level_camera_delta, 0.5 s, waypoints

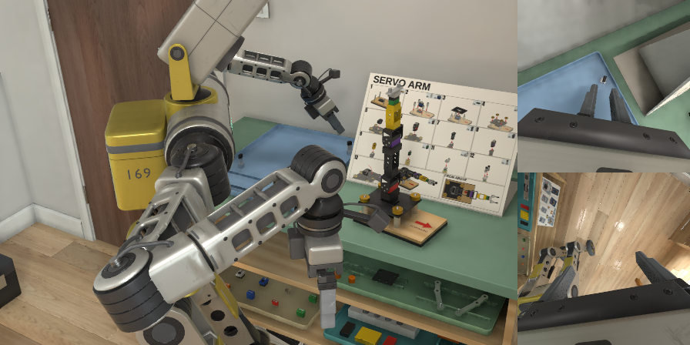R 57 627 793, 0 100 0, 9 0 -100, 110. L 184 777 1739, 50 85 16, 31 0 -95, 23. Base. Camera 876, -3 46 89, 100 6 0

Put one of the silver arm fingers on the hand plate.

R500500500 L502520505500502500500 B500500500
